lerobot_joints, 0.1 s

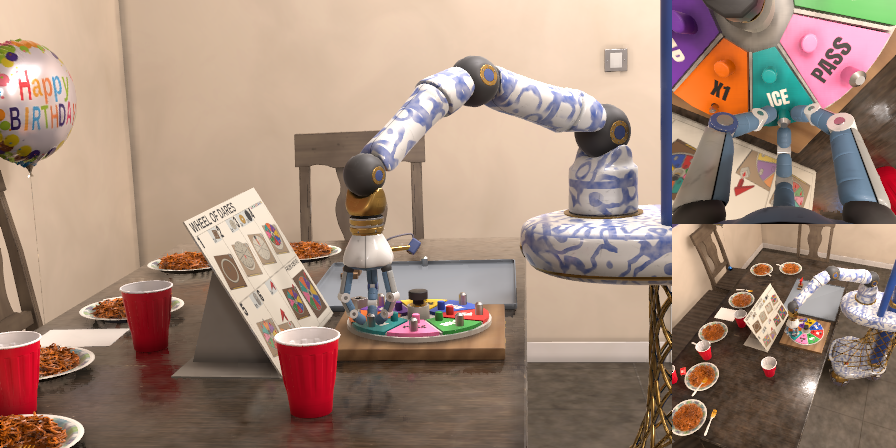R joints -35 63 17 61 -17 57 -38, 499 418 822, 0 1 -100, -1 100 1, 20, tips 0 -18 145, 16 9 145, -16 9 145. Torso joints 538. Base. Camera 257 2269 1292, 16 -97 -16, -99 -15 -5
{"j1.pos": -35.2, "j2.pos": 63.3, "j3.pos": 16.7, "j4.pos": 61.3, "j5.pos": -17.2, "j6.pos": 57.2, "j7.pos": -38.3, "grip.pos": 14, "thumb_x.pos": 0.0, "thumb_y.pos": -18.3, "thumb_z.pos": 145.5, "index_x.pos": 15.7, "index_y.pos": 8.6, "index_z.pos": 145.5, "middle_x.pos": -15.7, "middle_y.pos": 9.3, "middle_z.pos": 145.0, "t1.pos": 537.8, "forward.pos": 0.0, "left.pos": 0.0, "turn_left.pos": 0.0}

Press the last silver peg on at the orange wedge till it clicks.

{"j1.pos": -35.2, "j2.pos": 63.3, "j3.pos": 16.7, "j4.pos": 61.3, "j5.pos": -17.2, "j6.pos": 57.2, "j7.pos": -38.3, "grip.pos": 18, "thumb_x.pos": 0.0, "thumb_y.pos": -20.4, "thumb_z.pos": 146.0, "index_x.pos": 18.4, "index_y.pos": 10.6, "index_z.pos": 146.8, "middle_x.pos": -18.0, "middle_y.pos": 10.0, "middle_z.pos": 146.7, "t1.pos": 537.8, "forward.pos": 0.0, "left.pos": 0.2, "turn_left.pos": 0.0}
